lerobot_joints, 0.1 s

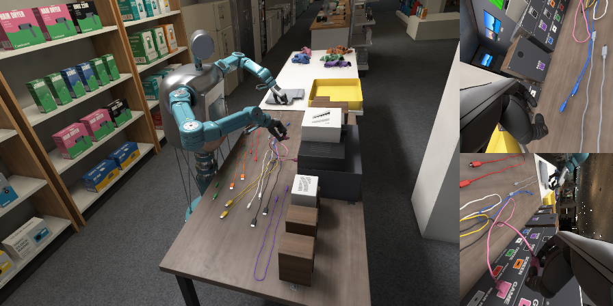R joints 86 58 -83 116 67 -40 -33, 544 -175 198, 63 -7 -78, 11 99 -1, 6, tips 18 32 108, 18 61 108, 6 45 63. L joints 58 90 -65 130 51 -48 22, 428 371 138, 12 24 -96, -89 46 0, 8, tips 17 -31 107, 18 -64 108, 6 -44 74. Torso joints 300. Base. Camera 742 -1276 830, -35 78 -52, 94 33 -12
{"right_j1.pos": 85.6, "right_j2.pos": 58.5, "right_j3.pos": -83.1, "right_j4.pos": 115.5, "right_j5.pos": 67.2, "right_j6.pos": -40.1, "right_j7.pos": -33.3, "right_grip.pos": 6, "right_thumb_x.pos": 18.0, "right_thumb_y.pos": 31.6, "right_thumb_z.pos": 107.7, "right_index_x.pos": 18.0, "right_index_y.pos": 60.7, "right_index_z.pos": 108.2, "right_middle_x.pos": 6.4, "right_middle_y.pos": 44.5, "right_middle_z.pos": 63.1, "left_j1.pos": 57.6, "left_j2.pos": 89.9, "left_j3.pos": -65.5, "left_j4.pos": 130.1, "left_j5.pos": 50.9, "left_j6.pos": -47.5, "left_j7.pos": 22.5, "left_grip.pos": 9, "left_thumb_x.pos": 17.2, "left_thumb_y.pos": -30.5, "left_thumb_z.pos": 106.7, "left_index_x.pos": 17.9, "left_index_y.pos": -64.0, "left_index_z.pos": 107.9, "left_middle_x.pos": 6.2, "left_middle_y.pos": -43.6, "left_middle_z.pos": 73.7, "t1.pos": 300.4, "forward.pos": 0.0, "left.pos": 0.0, "turn_left.pos": 0.0}

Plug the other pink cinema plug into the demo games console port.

{"right_j1.pos": 87.7, "right_j2.pos": 62.7, "right_j3.pos": -82.9, "right_j4.pos": 111.9, "right_j5.pos": 86.2, "right_j6.pos": -38.7, "right_j7.pos": -54.9, "right_grip.pos": 0, "right_thumb_x.pos": 21.0, "right_thumb_y.pos": 58.7, "right_thumb_z.pos": 88.3, "right_index_x.pos": 24.1, "right_index_y.pos": 35.2, "right_index_z.pos": 88.8, "right_middle_x.pos": 6.4, "right_middle_y.pos": 44.3, "right_middle_z.pos": 62.8, "left_j1.pos": 57.6, "left_j2.pos": 89.9, "left_j3.pos": -65.4, "left_j4.pos": 130.0, "left_j5.pos": 51.0, "left_j6.pos": -47.6, "left_j7.pos": 22.4, "left_grip.pos": 9, "left_thumb_x.pos": 17.0, "left_thumb_y.pos": -29.8, "left_thumb_z.pos": 106.7, "left_index_x.pos": 17.9, "left_index_y.pos": -63.7, "left_index_z.pos": 107.8, "left_middle_x.pos": 6.6, "left_middle_y.pos": -43.4, "left_middle_z.pos": 73.3, "t1.pos": 300.4, "forward.pos": -0.2, "left.pos": -0.2, "turn_left.pos": 0.0}
